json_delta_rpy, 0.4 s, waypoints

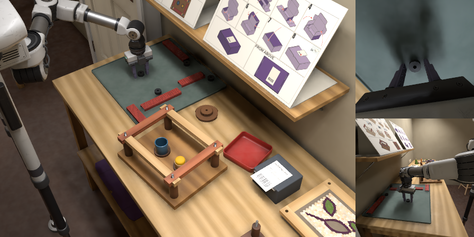R 694 89 821, 0 0 -100, 99 -13 0, 46. Base. Camera 49 -1279 2018, 37 61 -70, 83 -55 -4

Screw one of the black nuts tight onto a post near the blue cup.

{"arm": {"position": {"x": -0.3, "y": 0.1, "z": -0.6}, "grip": 0.15}, "base": {"forward": -0.2, "left": 0.0, "turn_left": 0.0}}
